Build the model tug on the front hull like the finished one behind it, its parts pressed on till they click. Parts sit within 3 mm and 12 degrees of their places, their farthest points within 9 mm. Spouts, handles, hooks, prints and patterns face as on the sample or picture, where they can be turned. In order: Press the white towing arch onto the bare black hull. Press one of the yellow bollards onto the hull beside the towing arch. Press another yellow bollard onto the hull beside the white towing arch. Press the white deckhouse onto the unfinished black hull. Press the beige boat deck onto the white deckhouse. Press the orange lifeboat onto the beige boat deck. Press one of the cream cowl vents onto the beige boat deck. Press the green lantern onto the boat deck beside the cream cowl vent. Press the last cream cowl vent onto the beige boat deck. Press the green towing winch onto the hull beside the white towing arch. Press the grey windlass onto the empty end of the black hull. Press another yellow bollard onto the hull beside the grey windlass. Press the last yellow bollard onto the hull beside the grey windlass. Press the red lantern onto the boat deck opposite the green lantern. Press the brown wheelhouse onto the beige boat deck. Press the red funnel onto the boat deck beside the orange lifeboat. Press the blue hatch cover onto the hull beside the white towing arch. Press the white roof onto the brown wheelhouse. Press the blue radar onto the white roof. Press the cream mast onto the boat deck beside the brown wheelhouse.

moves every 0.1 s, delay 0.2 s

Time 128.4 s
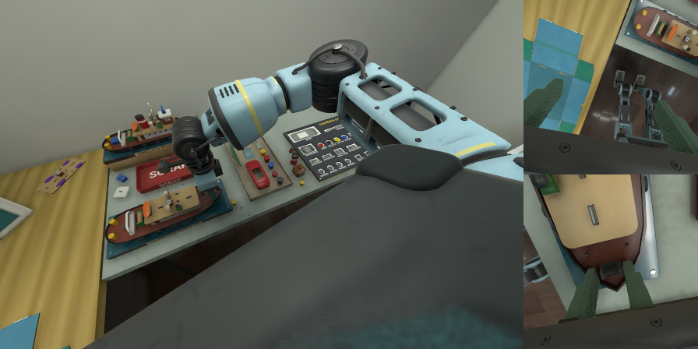C555 R464617317499600497461502592030e536539335 L399530253500600500584500554110e398479177 E468554

R500491500
R504484500500503500500
R516488497501514499500
R529498493501525499495
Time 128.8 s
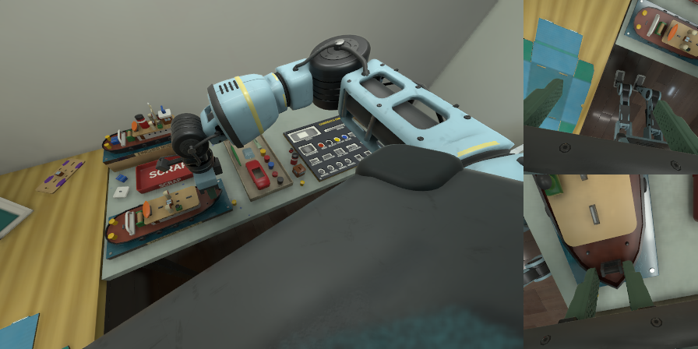C555 R465614317499600497462502593030e538536335 L399530253500600500584500554110e398479176 E468554

R535506491501530499500
R534511491500530499500e522500504
R524516494500521499500
R512518497500511499500
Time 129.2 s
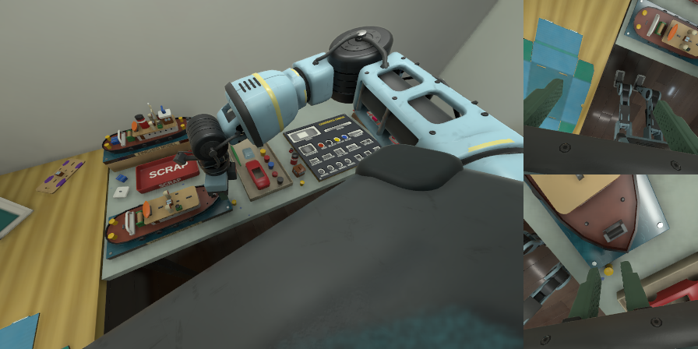C555 R478615313500600499502501600025e547535338 L399530253500600500584500554110e398479176 E468554

R504513498
hold
hold
hold
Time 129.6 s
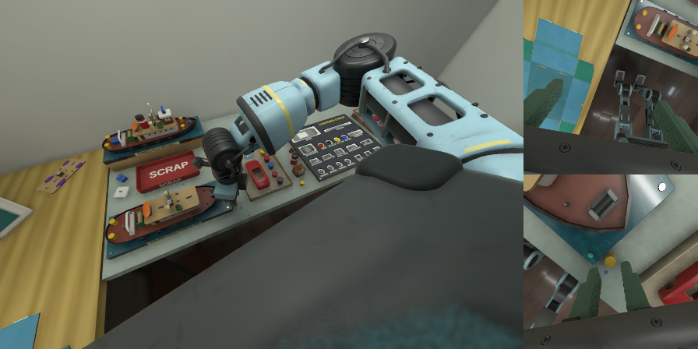C555 R482620312501600499512501599025e549538338 L399530253500600500584500554110e398479177 E468554

R500494500500498500500
R500489501500494500500
R499490501500485500500
R499495501500477500500
R499500502500473500500
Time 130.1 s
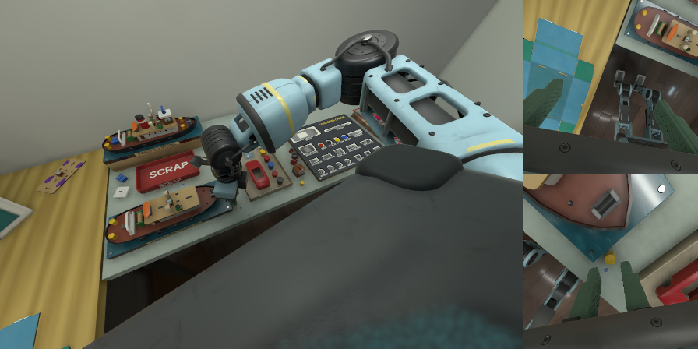C555 R482617312501600499501501600025e549536338 L399530253500600500584500554110e398479177 E468554

R499505502500473500500
R499509501500479500500
R499510500500486500500e497502500
R500506500500494500500
